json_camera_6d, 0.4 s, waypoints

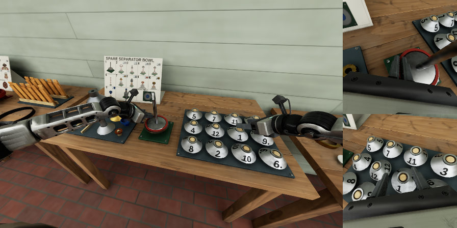R 326 42 505, -29 5 95, 92 -25 30, 57. L -110 8 590, 54 16 83, 69 48 -54, 6. Camera 444, 0 -78 -63
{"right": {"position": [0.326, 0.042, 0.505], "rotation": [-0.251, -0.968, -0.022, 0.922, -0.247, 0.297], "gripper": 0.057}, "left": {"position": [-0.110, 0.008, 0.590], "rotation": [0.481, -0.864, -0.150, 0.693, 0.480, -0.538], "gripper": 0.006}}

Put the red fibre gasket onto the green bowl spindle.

{"right": {"position": [0.326, 0.042, 0.505], "rotation": [-0.251, -0.968, -0.022, 0.922, -0.247, 0.297], "gripper": 0.057}, "left": {"position": [-0.110, 0.008, 0.591], "rotation": [0.488, -0.860, -0.151, 0.690, 0.486, -0.536], "gripper": 0.046}}
